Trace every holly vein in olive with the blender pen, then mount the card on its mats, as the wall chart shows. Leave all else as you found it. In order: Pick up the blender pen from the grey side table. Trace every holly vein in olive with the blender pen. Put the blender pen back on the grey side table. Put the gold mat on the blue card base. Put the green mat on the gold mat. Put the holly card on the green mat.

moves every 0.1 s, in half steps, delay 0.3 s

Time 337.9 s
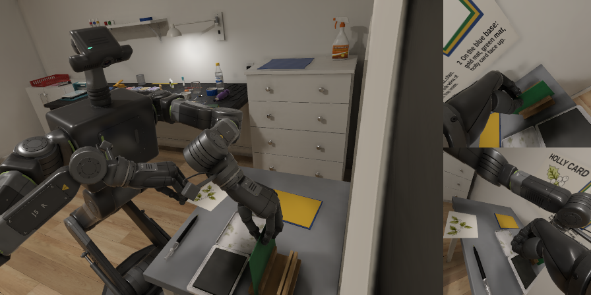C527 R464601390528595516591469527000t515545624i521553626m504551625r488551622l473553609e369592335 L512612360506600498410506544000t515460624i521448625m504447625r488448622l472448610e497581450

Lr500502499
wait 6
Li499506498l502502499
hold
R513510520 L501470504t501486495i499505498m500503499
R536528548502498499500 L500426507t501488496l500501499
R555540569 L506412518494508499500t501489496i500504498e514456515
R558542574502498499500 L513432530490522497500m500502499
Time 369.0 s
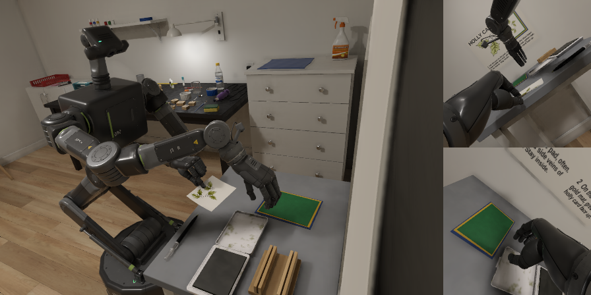C527 R517621405500600502589500455036t515521625i521572626m504572625r487572621l473575609e417585413 L469633449553574460441567545000t515458626i516445626m506456572r490460564l479460557e448646551

L499446503e512482471
L499476503
hold
hold
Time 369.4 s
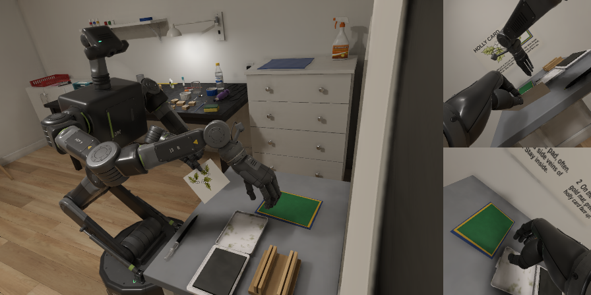C527 R517621405501600502589500455036t515521625i521572626m504572625r487572621l473575609e417585413 L469616449553574460441567545000t515458626i516445626m506456570r490459562l479460556e452641542

hold
R498458501e505474502 L498460501
R498426501e506456504 L498428501
R499434503 L499434503
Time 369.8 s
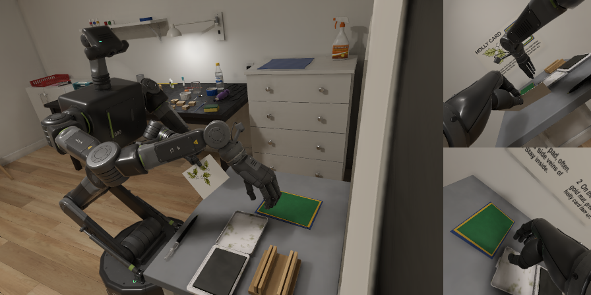C527 R517621405501600502589500455036t515521625i521572626m504572625r487572621l473575609e417585413 L469613449553575460441567545000t515458626i516445626m506456570r490459562l479460556e452640540

R498474505
L499496503
hold
hold
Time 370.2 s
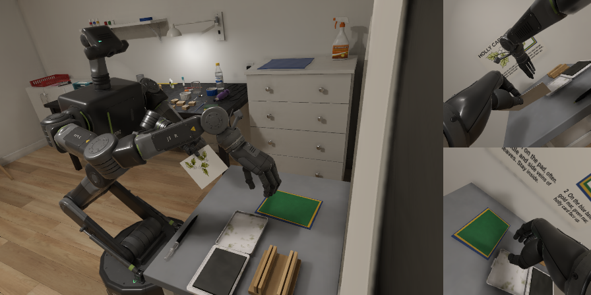C527 R517611405501600502589500455036t515521625i521572626m504572625r487572621l473575609e417579413 L469604449553574460441567545000t515458626i516445626m506456570r490459562l479460556e454635535

B504500497
B513501488
R502500499 B522502479
B523502478
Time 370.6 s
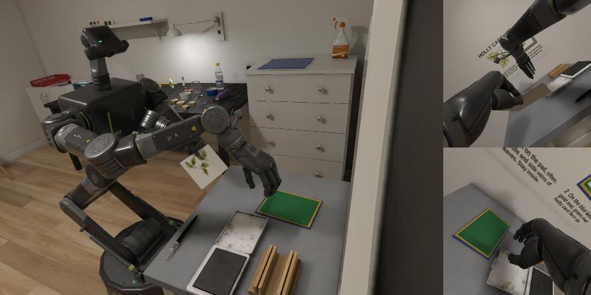C527 R517611405501600502589500455036t515521625i521572626m504572625r487572621l473575609e418579413 L469604449553574460441567545000t515458626i516445626m506456570r490459562l479460556e454635534

B514502487
hold
B501500499
B501500498
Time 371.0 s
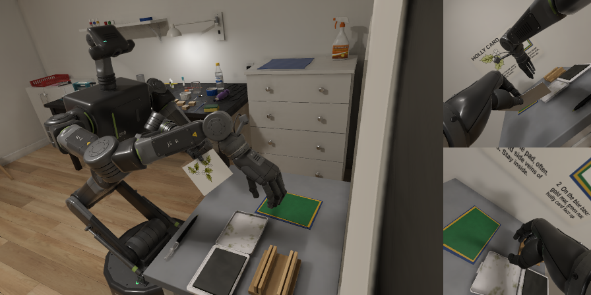C527 R519612393500600502587501450036t515521625i521572626m504572625r487572621l473575609e419579408 L474604440551575457443566548000t515458626i516445626m506456570r490459562l479460556e462635527

B502500497
B504500497
B505500496
L499496503 B506501495
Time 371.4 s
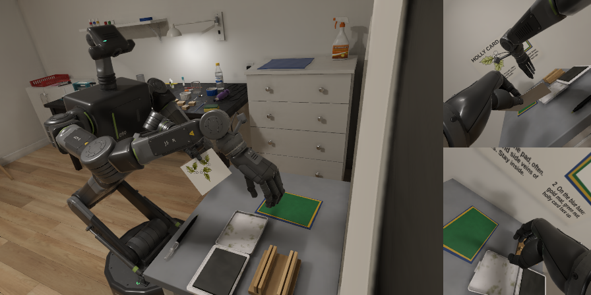C527 R517610393501600502586500450036t515521625i521572626m504572625r487572621l473575609e419579406 L472603440551574456444567548000t515458626i516445626m506456570r490459562l479460556e463635526

B506501494
B507501493
B508501493
B508500492
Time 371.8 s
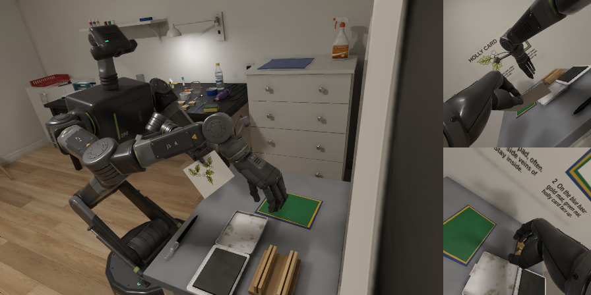C527 R519611390501600502586500449036t515521625i521572626m504572625r487572621l473575609e420579406 L474604437550574456444567549000t515458626i516445626m506456570r490459562l479460556e465635524

B509500492
B509501491
B509501491
B510501490
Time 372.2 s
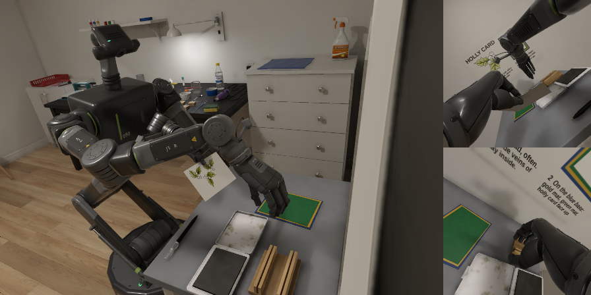C527 R519611385501600502585500447036t515521625i521572626m504572625r487572621l473575609e420579403 L475604434549574455445567551000t515458626i516445626m506456570r490459562l479460556e468635520

B511501490
B511501490
B510501490
B510501490
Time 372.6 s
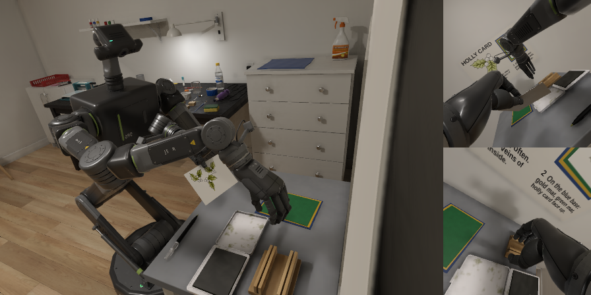C527 R518611379501600502583500444036t515521625i521572626m504572625r487572621l473575609e421579400 L476603429548574453447567552000t515458626i516445626m506456570r490459562l479460556e472635516

B511501490
B511501490
B510501491
B509501491
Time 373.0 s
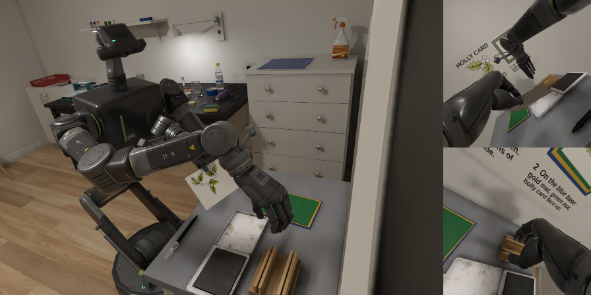C527 R518611373501600502581500442036t515521625i521572626m504572625r487572621l473575609e421579397 L478604424546574452448567554000t515458626i516445626m506456570r490459562l479460556e476635511

B509501491
B509501491
B509501492
B508501493
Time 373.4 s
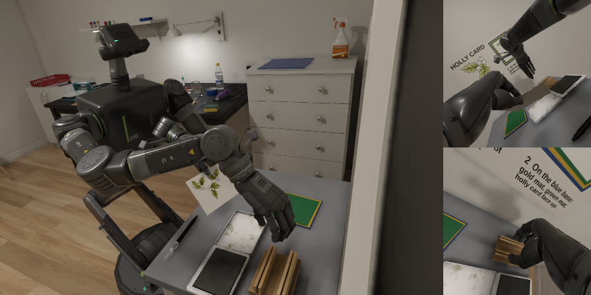C527 R518611367501600502579500439036t515521625i521572626m504572625r487572621l473575609e422579394 L479604419545575451450567555000t515458626i516445626m506456570r490459562l479460556e480635506

B507501493
B506501494
B506500495
B505500496
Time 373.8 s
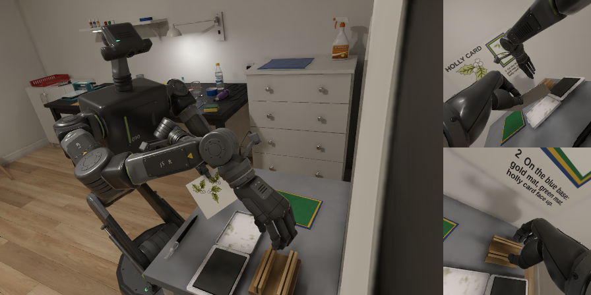C527 R518611363501600502578500438036t515521625i521572626m504572625r487572621l473575609e422579391 L480604415544575450451567556000t515458626i516445626m506456570r490459562l479460556e483635502

B504500496
B503500497
B502501498
B501501499
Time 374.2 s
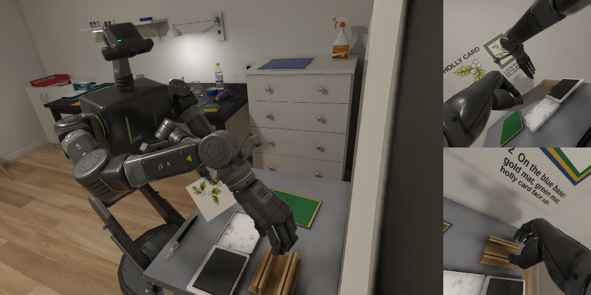C527 R518611359501600502577500436036t515521625i521572626m504572625r487572621l473575609e422579389 L481604412543574449452567557000t515458626i516445626m506456570r490459562l479460556e485635499

hold
hold
hold
hold
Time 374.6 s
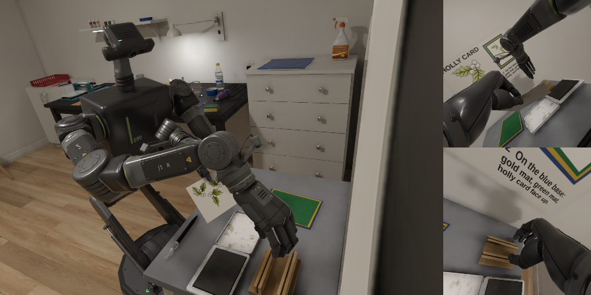C527 R518611358501600502577500436036t515521625i521572626m504572625r487572621l473575609e422579388 L481604412543574449453567557000t515458626i516445626m506456570r490459562l479460556e486635498

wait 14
R492516543500488500500 L520492536502514499500
R486536585500474500500 L539486564502530496500e566502580
R483548609500468500500 L544488557503536492500e585486593
R486544604500468500500 L533494530507536486500e576474577
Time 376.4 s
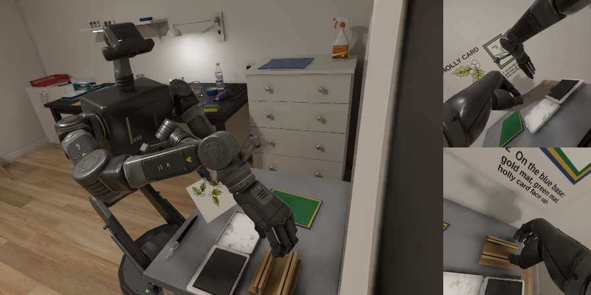C527 R517611359501600502577500436036t515521625i521572626m504572625r487572621l473575609e422579388 L481604412542575448453567558000t515458626i516445626m506456570r490459562l479460556e486635498

R489528567501478502500 L526500509508534485500e562470563
R494512526 L525504502510534484500e555470561
L530504501508534485500e552464564
R500498503500500500500 L534506500505536485500
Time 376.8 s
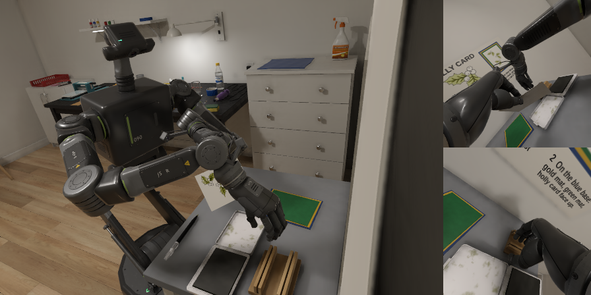C527 R515620378501600501589500454036t515521625i521572626m504572625r487572621l473575609e415587385 L488602421534574442473567570000t515458626i516445626m506456570r490459562l479460556e500633514

L538506502504538486500
L545506501504538489500
L555510500503538492500
L570512498505538496500
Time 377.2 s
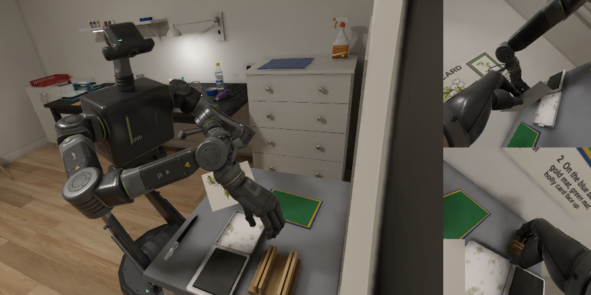C527 R514621379500600502589501455036t515521625i521572626m504572625r487572621l473575609e415588385 L494604420528574439499564577000t515458626i516445626m506456570r490459562l479460556e510626526

L587512497511530504500
L598512495522522510500
L594512493527520516500
L587510494527522519500
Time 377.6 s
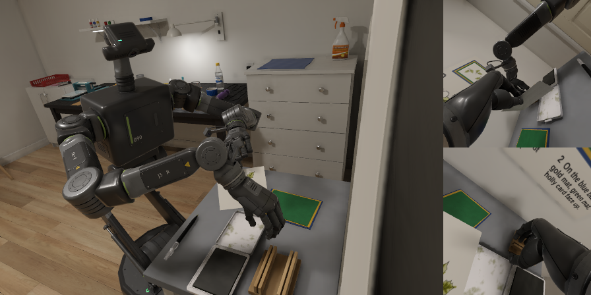C527 R514621380500600502589501455036t515521625i521572626m504572625r487572621l473575609e415588385 L506606420515575436522561576000t515458626i516446626m506456570r490459562l479460556e520614539

L573510493518528521500
L563508497508532522500
L554508499497534521500
L550508500489532518500
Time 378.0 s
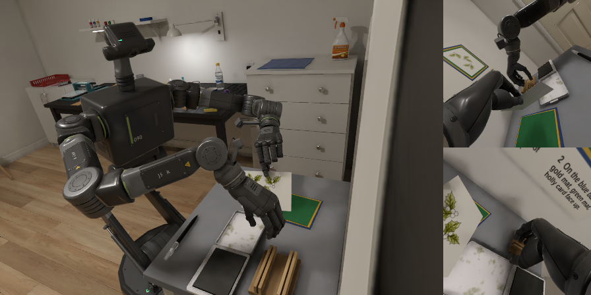C527 R514621380500600502589501455036t515521625i521572626m504572625r487572621l473575609e415588385 L525609419498586449527549582000t515458626i516446626m506456570r490459562l479460556e525599538

L547508500482530516500
L540508500479526513500
L521504500485516507500
L506500500
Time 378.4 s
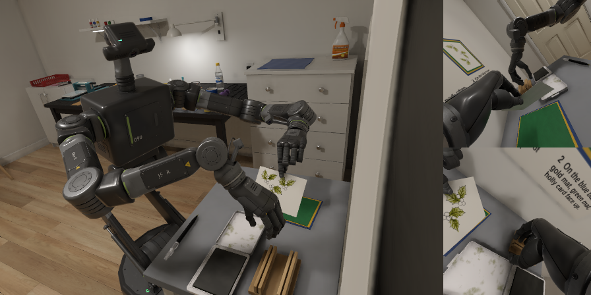C527 R514621380500600502589501455036t515521625i521572626m504572625r487572621l473575609e415588385 L536611419474582450538557573000t515458626i516446626m506456570r490459562l479460556e523602526

L498496501500500500500
hold
hold
hold
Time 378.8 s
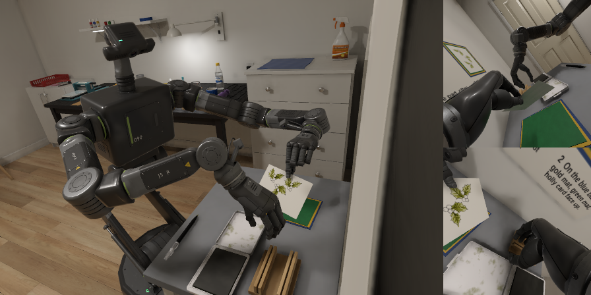C527 R514621380500600502589501455036t515521625i521572626m504572625r487572621l473575609e415588385 L539612418465576446542565564000t515458626i516446626m506456570r490459562l479460556e521602517

hold
L498498501
L498500501
L498508501501498502500
L497518503
L497524503501496502500
L498526501501496502500
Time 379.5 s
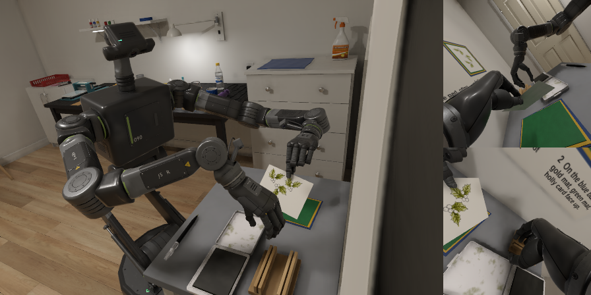C527 R514621380500600502589501455036t515521625i521572626m504572625r487572621l473575609e415588385 L540613418465577446541564564000t515458626i516446626m506456570r490459562l479460556e521602517

L498526501501496504500
L498522501501496504500
L498516501
R501498507 L497508503
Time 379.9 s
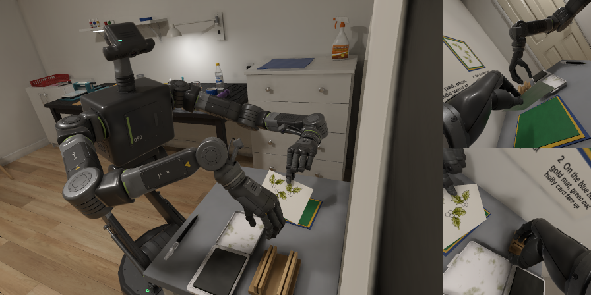C527 R514621380500600502589501455036t515521625i521572626m504572625r487572621l473575609e415588385 L540618418465577446539564566000t515458626i516446626m506456570r490459562l479460556e521604518

R520506536 L500506506
R543514569 L503508510
R555520587 L507514515
R555518590 L510518518
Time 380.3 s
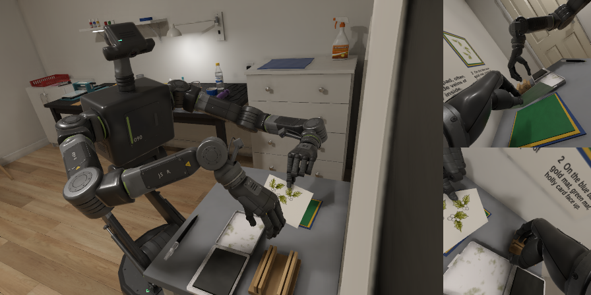C527 R515621380500600502589501455036t515521625i521572626m504572625r487572621l473575609e415588385 L540621418465576446537565567000t515458626i516446626m506456570r490459562l479460556e520606518

R554518588e560500549 L507522518
R547516580 L506522516
R530508551 L505524515
L506524513
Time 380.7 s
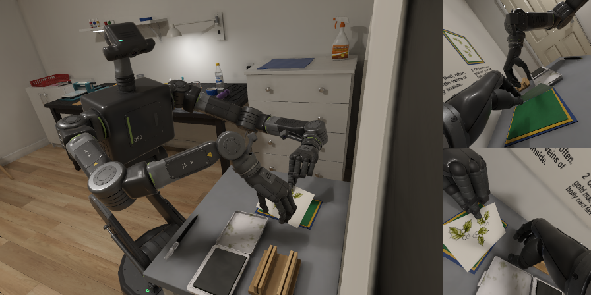C527 R526625397500600502589501455036t515521625i521572626m504572625r487572621l473575609e425590392 L542625421465576446537565567000t515458626i516446626m506456570r490459562l479460556e520607519

R498498501 L502524509
L500522506
L500518506
L500512506
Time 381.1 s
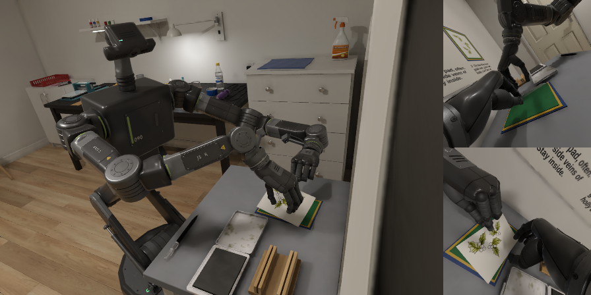C527 R532627406500600502589501455036t515521625i521572626m504572625r487572621l473575609e432590399 L544630424465576446537565567000t515458626i516446626m506456570r490459562l479460556e519609520

hold
L497500500
hold
hold
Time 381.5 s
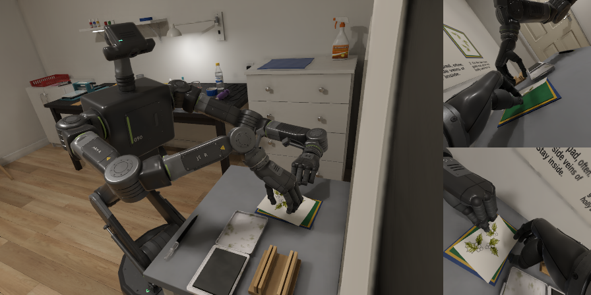C527 R531627406500600502589501455036t515521625i521572626m504572625r487572621l473575609e432590398 L544634425465576446536565567000t515458626i516445626m506456570r490459562l479460556e518610520

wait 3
R496498498 L494496500
hold
R496498498
hold
hold
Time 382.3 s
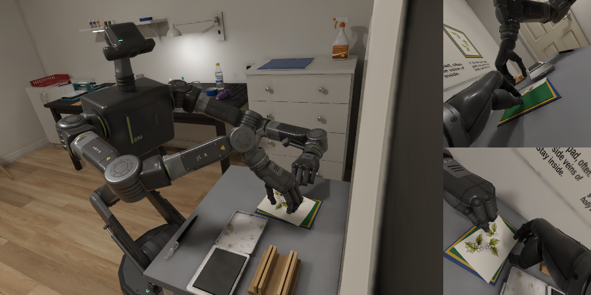C527 R531627406500600502589501455036t515521625i521572626m504572625r487572621l473575609e432590398 L544634425465576446537565567000t515458626i516445626m506456570r490459562l479460556e518611519

hold
L498496501500492500500
L500496506500484500500e504514541
L502498509500478500500
L501498507500480500500
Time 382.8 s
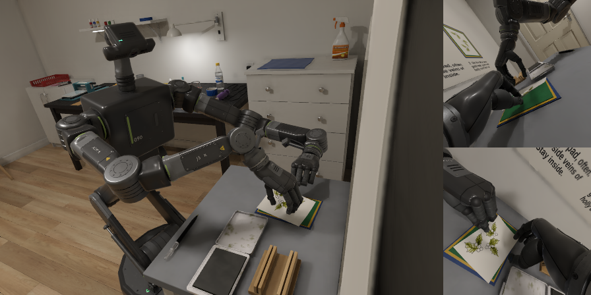C527 R531628406500600502589501455036t515521625i521572626m504572625r487572621l473575609e432590398 L544634425465576446536565567000t515458626i516445626m506456570r490459562l479460556e518611520

L498496504500488500500
L498496501
hold
hold
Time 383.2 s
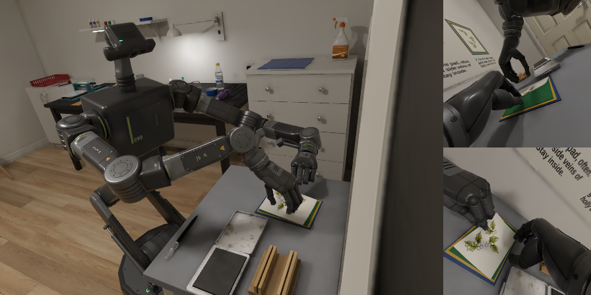C527 R531628406500600502589501455036t515521625i521572626m504572625r487572621l473575609e432590398 L545634426472576442527565571000t515458626i516446626m506456570r490459562l479460556e519614529

hold
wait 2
L496498501500494500500
L496498501500490500500
L497498503502488499500
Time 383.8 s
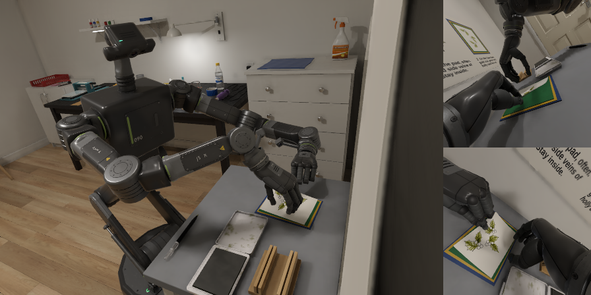C527 R531628406500600502589501455036t515521625i521572626m504572625r487572621l473575609e432590398 L545634426473576442527564572000t515458626i516446626m506456570r490459562l479460556e519614530

L497496503500490500500
L496498501500494500500
hold
hold
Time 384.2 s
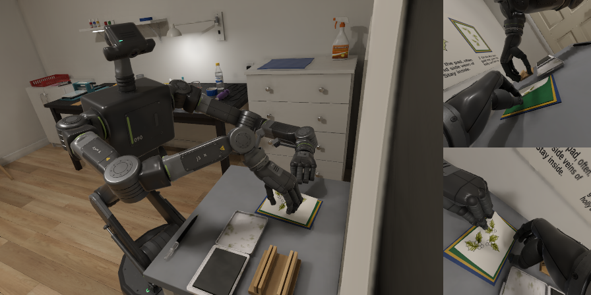C527 R531628406500600502589501455036t515521625i521572626m504572625r487572621l473575609e432590398 L545634426476577440522564573000t515458626i516446626m506456570r490459562l479460556e519616533

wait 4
L498496501
hold
hold
L498498501
hold
hold
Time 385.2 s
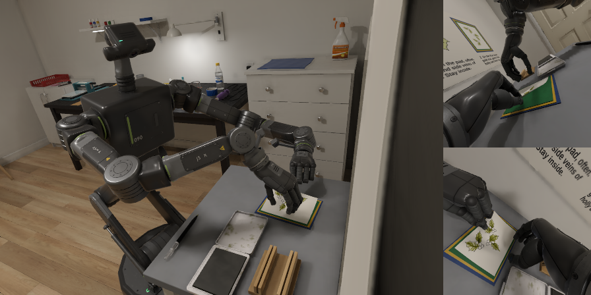C527 R531628406500600502589501455036t515521625i521572626m504572625r487572621l473575609e432590398 L545634426477576440521564574000t515458626i516446626m506456570r490459562l479460556e518616534

hold
R506520513
R512540524
R511542522
R504526507
R498516501
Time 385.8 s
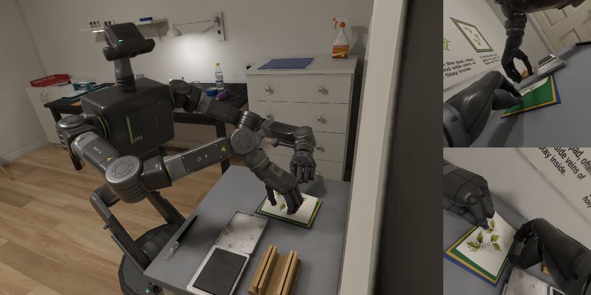C527 R532630407500600502589501455036t515521625i521572626m504572625r487572621l473575609e433591399 L545634427477576440521564574000t515458626i516446626m506456570r490459562l479460556e518616534

R496512498
R497506500
hold
hold
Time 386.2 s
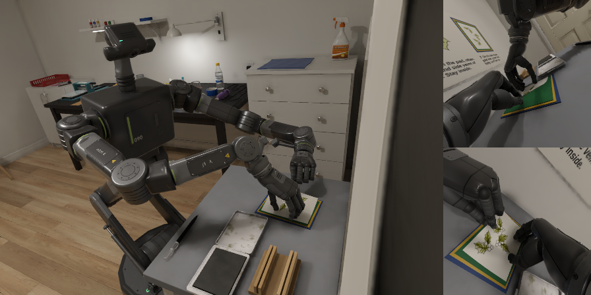C527 R534636409500600502589501455036t515521625i521572626m504572625r487572621l473575609e434594401 L545634427477576440521564574000t515458626i516446626m506456570r490459562l479460556e518616534

hold
hold
R497502500t500501499
hold
hold
Ri500501500
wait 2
Rt501500501i499501500 L496496498505500496500t500493498i501507498
L496494498509498492500t500495498i501506498m500500502r500500502l500500501
R494502500m501500501 L497492497512500492500t500503499i500499499m500500504r500501503l500501502
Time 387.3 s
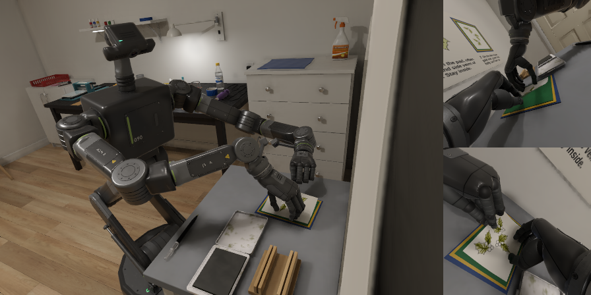C527 R534636409500600502589500455035t515522624i521572625m504572625r487572621l473575609e434595401 L545634427477576440521564574000t515458626i516446626m506456570r490459562l479460556e518616534

Ri500501500 L499494498512500492500t500499498i500502499m500500504r500501503l501501503
L501496502512500492500t500504498i500498499r500500502l500500502
Rt499500500 L504496505512500492500t500503499i500500499r500500502
L505496509512500492500t500509499i499494499l500500501
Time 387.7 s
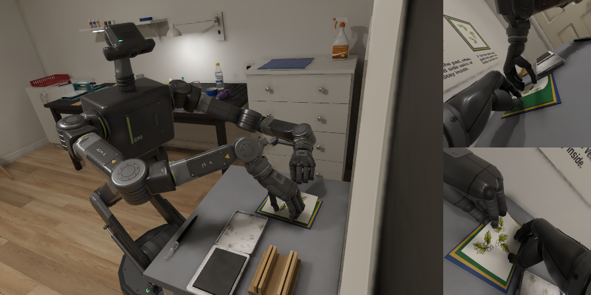C527 R534636409500600502589500455035t516522625i520572625m504572625r487572621l473575609e434595401 L545634426481581444523559577000t515460625i516445626m506457573r490460564l479461558e520614535

L506496510512500492500t500505500i499496500
Rt499499500 L505496512512500492500t500507500i499492500
Rm499500500 L508494512511500491500t500507500i499491500
Ri500499500 L506486513
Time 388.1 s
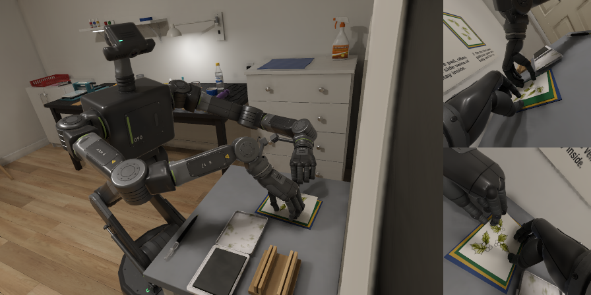C527 R534636409500600502589500455035t516522625i521572625m505572625r487572621l473575609e434595401 L546634428485586451526551582002t515466624i516442625m506456574r490460566l478461559e521611535

R497500500 L507476515500500500500
R497490500t499500499m500501500 L507460515488500508500t500501501
R497476500 L506448513476500515500e498504513
R497444500 L503442510468500522500
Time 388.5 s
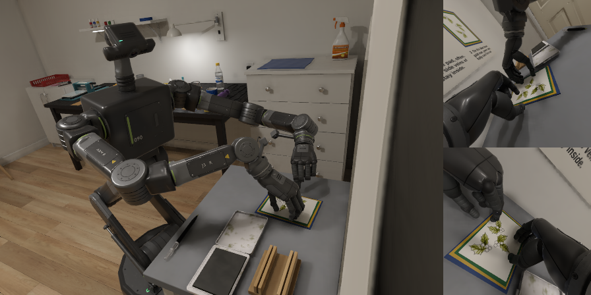C527 R534636409500600502589500455035t515522625i521572625m504571625r487572621l473575609e434595401 L548632431489589456528545585014t515473624i515433625m506456574r490460566l479461560e523608536

R497422500 L501442507468500522500
R496442501t500500501 L497462503479500513500
R496474501 L497484500491500505500
R497496500
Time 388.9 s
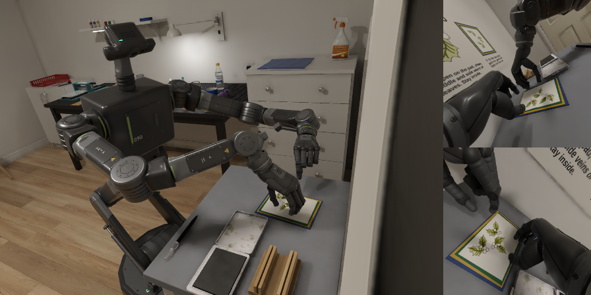C527 R534630409500600502589501455035t515522624i521572625m504572625r487572621l473575609e434592401 L550622433479579442522561576015t514474625i515432625m506456574r490460566l479461560e522608539

hold
hold
hold
hold
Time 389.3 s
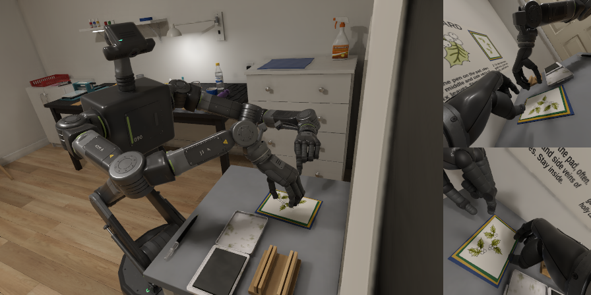C527 R533625409500600502589501455035t514522625i521572625m504572625r487572621l473575609e435589401 L550619432476574437519567572015t514474625i515432625m506456574r490460566l479461560e521610539

R527530495
R553558489
R543550492
R516520497
hold
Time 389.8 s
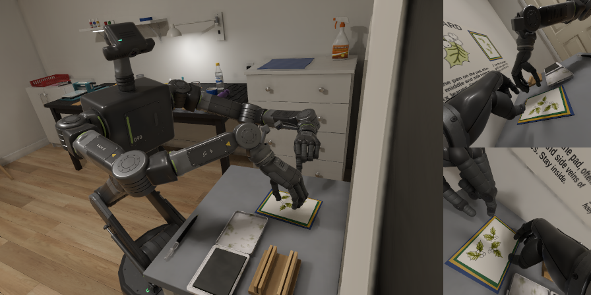C527 R537628408500600502589501455035t514522625i521572625m504572625r487572621l473575609e436589403 L549619432476574437519567572015t514474625i515432625m506456574r490460566l479461560e521610539

hold
hold
R498508501
R498518501
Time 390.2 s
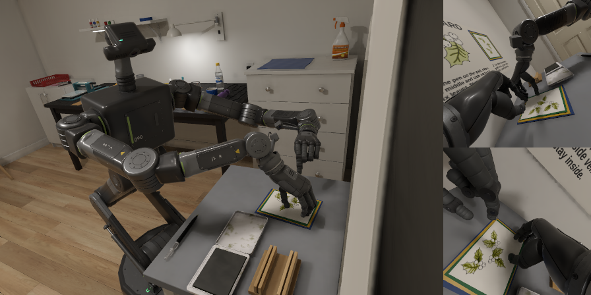C527 R541633408500600502589501455035t515522625i521572625m504573625r487572621l473575609e440591408 L550619432476574437519567572015t514474625i515432625m506456574r490460566l479461560e521610539

R497518500
R496510498
Re503496500
hold
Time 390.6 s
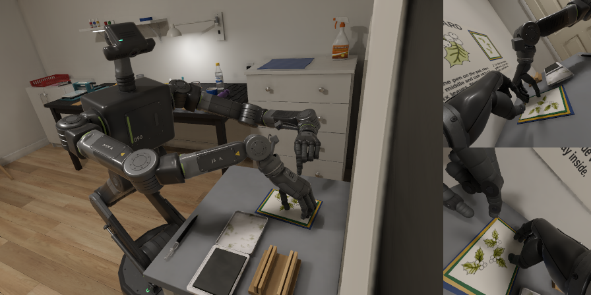C527 R541636408500600502589501455035t515522625i521572625m504573625r487572621l473575609e440592409 L550619433476574437519567572015t514474625i515432625m506456574r490460566l479461560e521610539

hold
Rm500499500
hold
hold
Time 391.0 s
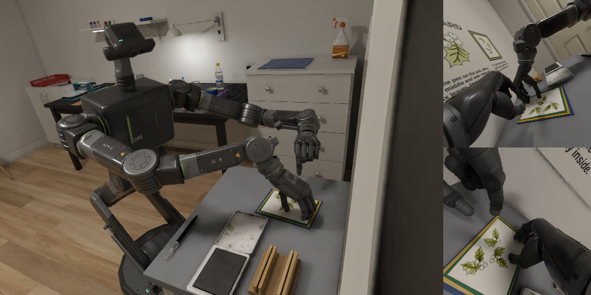C527 R541636408500600502589501455035t515522625i521572625m504572625r487572621l473575609e440592408 L550619433476574437519567572015t514474625i515432625m506456574r490460566l479461560e521610539

R497500500t501500499
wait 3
Rt500500501m500500501
hold
R494500500500502500500i501501501
R494500500500504500500i501501500
R493500498500506500500
R493500498500506500500m500501501
Rm500501500
hold
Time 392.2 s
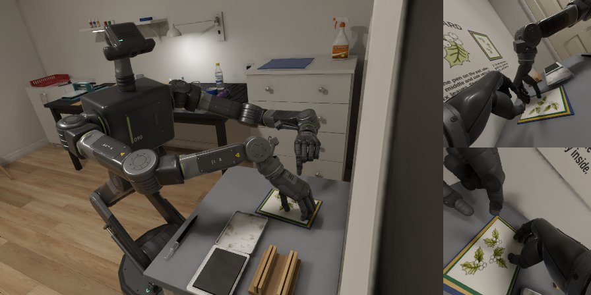C527 R541636408500600501589500454035t515522625i521572626m504572625r487572621l473575609e440592408 L550619433476574437519567572015t514474625i515432625m506456574r490460566l479461560e521610539

hold
R496500498
hold
Rt499499499
hold
